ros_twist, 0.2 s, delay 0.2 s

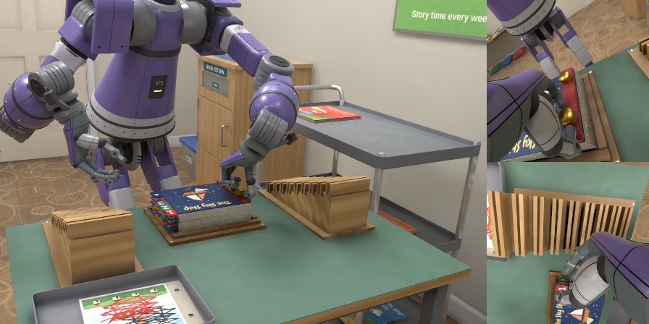R 365 -309 182, 64 65 -42, -29 -30 -91, 28, tips 15 26 125, 21 68 126, 4 69 125, -12 69 121. L 435 -15 73, 1 0 -100, 100 0 1, 19, tips 17 -24 106, 17 -71 107, 6 -44 74, -10 -40 66. Base. Camera 1292 -787 538, -70 64 -31, 66 75 4

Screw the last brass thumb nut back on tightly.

right_twist: {linear: {x: 0.000, y: 0.000, z: 0.000}, angular: {x: 0.00, y: 0.00, z: 0.00}}
right_gripper: {position: 0.028}
right_thumb: {thumb_x: 0.000, thumb_y: 0.000, thumb_z: 0.000}
right_index: {index_x: 0.000, index_y: 0.000, index_z: 0.000}
right_middle: {middle_x: 0.000, middle_y: 0.000, middle_z: 0.000}
right_ring: {ring_x: 0.000, ring_y: 0.000, ring_z: 0.000}
left_twist: {linear: {x: 0.004, y: 0.000, z: 0.000}, angular: {x: -0.01, y: 0.00, z: 2.04}}
left_gripper: {position: 0.019}
left_thumb: {thumb_x: 0.000, thumb_y: 0.000, thumb_z: 0.000}
left_index: {index_x: 0.000, index_y: 0.005, index_z: 0.000}
left_middle: {middle_x: 0.000, middle_y: 0.000, middle_z: 0.000}
left_ring: {ring_x: 0.000, ring_y: 0.000, ring_z: 0.000}
cmd_vel: {linear: {x: 0.000, y: 0.000}, angular: {z: 0.00}}
